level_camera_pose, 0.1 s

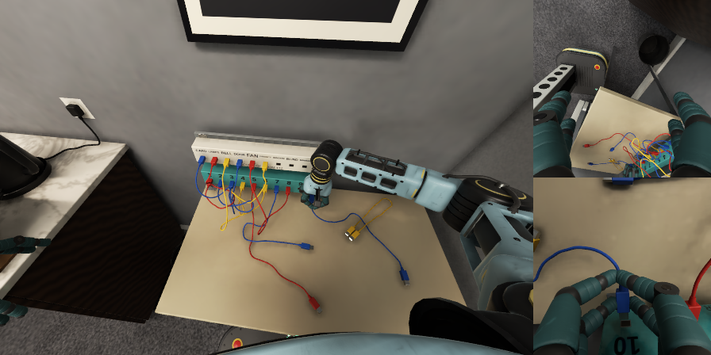R 158 589 376, 0 100 1, -98 0 19, 0, tips 19 -10 129, 19 -1 128, -19 14 130, -19 -12 130. L -474 424 97, 25 96 9, -33 -1 94, 112, tips 19 66 131, 19 -66 131, -19 -66 131, -19 66 131. Base. Camera 1446, 0 77 64, 100 0 0
R539647344500600501402500519000t500500500i500500500m500500500r500500500 L381606274525596509467499594112t500500500i500500500m500500500r500500500 B500500500

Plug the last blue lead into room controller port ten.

R539647344500600500402500519000t500525485i500469475m500463474r500536475 L381606275525596509467499594112
